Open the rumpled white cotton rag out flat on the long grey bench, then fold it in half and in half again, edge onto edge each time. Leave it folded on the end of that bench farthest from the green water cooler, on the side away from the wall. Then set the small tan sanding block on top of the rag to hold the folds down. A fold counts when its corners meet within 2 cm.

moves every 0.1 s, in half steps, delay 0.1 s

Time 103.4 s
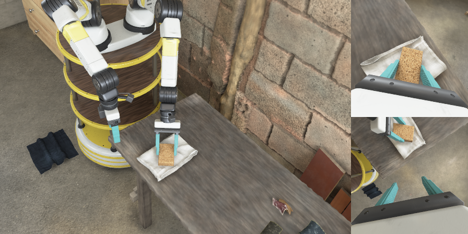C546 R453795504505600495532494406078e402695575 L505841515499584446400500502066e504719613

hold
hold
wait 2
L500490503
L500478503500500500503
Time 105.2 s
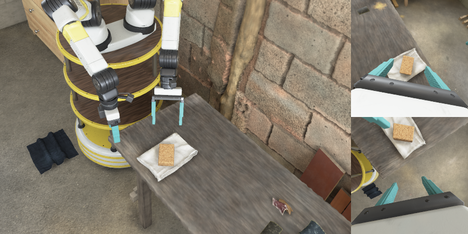C546 R453795504505600495532494406078e402695575 L506799523499584446400500502100e506690633

hold
hold
R511510498497498500487 L500510500
R527524488496494498472 L500524494500500500497
R547544478496490498500 L500544489
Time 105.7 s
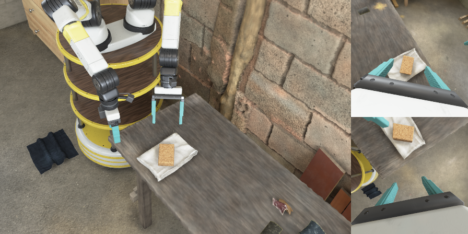C546 R455797503505600494534492406078e404697573 L505800523499584446400500502100e506692631

R562558470493486498460 L500558486
R569566466492484497481e544572459 L502566484
R571566464492484497484 L500566486
R571566464492484497500 L499566484
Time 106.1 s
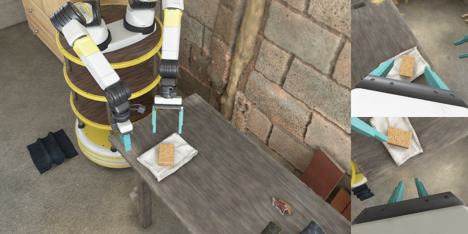C546 R469810496508599490543488411026e413711565 L505814519499584446400500502097e506701623

R572566466492484497487 L499564484
R571568464490484498500 L500562489
R569568463489482497495 L502556493
R569564466490484495500 L500540497499500501497
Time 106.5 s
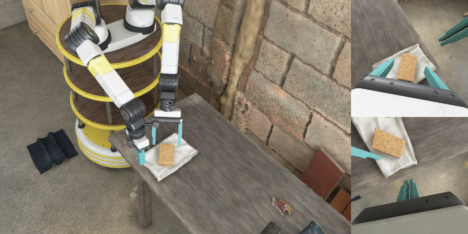C546 R484826487511598486554482418000e426729561 L505828515499584446400500502097e505711617

R560562471492486497500 L499526501499500501497
R545554480 L501510501
R524546488496496498500
R511536495 L500498503
